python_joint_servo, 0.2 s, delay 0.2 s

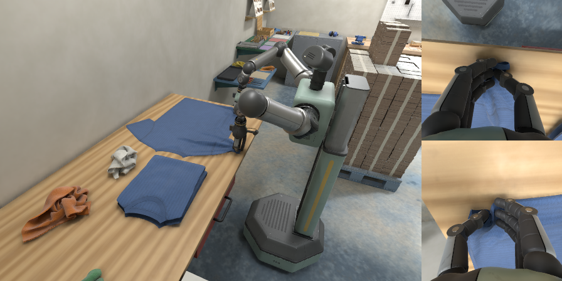R joints 127 40 -124 117 -66 21 74, 477 -196 879, 0 6 -100, 0 100 6, 11, tips 0 -15 144, 23 13 147, 0 14 146, -23 14 147. L joints 135 49 -124 142 -67 19 88, 358 211 881, 0 -4 -100, 0 100 -4, 0, tips 0 13 146, 23 -1 145, 0 -4 146, -23 1 145. Torso joints 597. Base. Camera 102 1263 1635, 31 -77 -55, -92 -39 3
right.servo_j([2.211, 0.691, -2.167, 2.041, -1.153, 0.373, 1.284])
right.gripper.move(0.011)
right.move_thumb(0.000, -0.015, 0.144)
right.move_index(0.023, 0.013, 0.147)
right.move_middle(0.000, 0.014, 0.146)
right.move_ring(-0.023, 0.014, 0.147)
left.servo_j([2.353, 0.856, -2.170, 2.471, -1.165, 0.326, 1.534])
left.gripper.move(0.000)
left.move_thumb(0.000, 0.013, 0.146)
left.move_index(0.023, -0.001, 0.145)
left.move_middle(0.000, -0.004, 0.146)
left.move_ring(-0.023, 0.001, 0.145)
torso.move(0.597)
base.move(0.000, 0.000, 0.000)

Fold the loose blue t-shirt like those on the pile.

right.servo_j([2.212, 0.698, -2.175, 2.043, -1.161, 0.365, 1.273])
right.gripper.move(0.031)
right.move_thumb(0.000, -0.032, 0.146)
right.move_index(0.023, 0.020, 0.147)
right.move_middle(0.000, 0.020, 0.146)
right.move_ring(-0.023, 0.020, 0.147)
left.servo_j([2.352, 0.867, -2.183, 2.469, -1.176, 0.320, 1.515])
left.gripper.move(0.002)
left.move_thumb(0.000, 0.014, 0.145)
left.move_index(0.023, -0.011, 0.147)
left.move_middle(0.000, -0.007, 0.146)
left.move_ring(-0.023, -0.011, 0.146)
